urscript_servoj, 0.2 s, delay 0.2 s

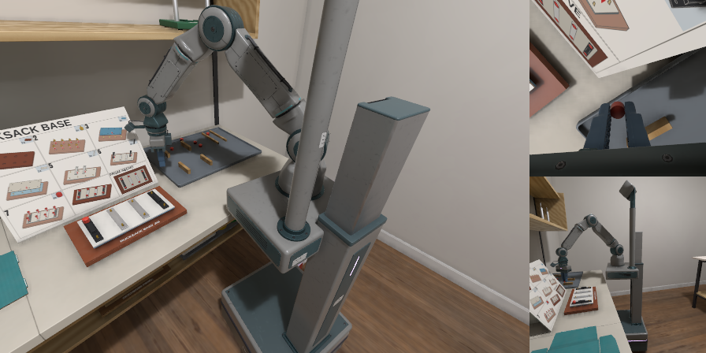R joints -36 41 2 99 -2 40 -32, 486 322 80, 0 0 -100, 94 -34 0, 16. Torso joints 552. Base. Camera -375 513 593, 64 -53 -56, -59 -80 8
servoj([-0.6275, 0.7128, 0.0267, 1.7241, -0.0262, 0.6991, -0.5570])
rq_move(218)
set_torso([0.552])
set_base([0.000, 0.000, 0.0000])

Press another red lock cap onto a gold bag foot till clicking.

servoj([-0.8370, 0.7215, 0.0349, 1.6514, -0.0235, 0.7683, -0.3445])
rq_move(255)
set_base([0.000, 0.000, 0.0005])
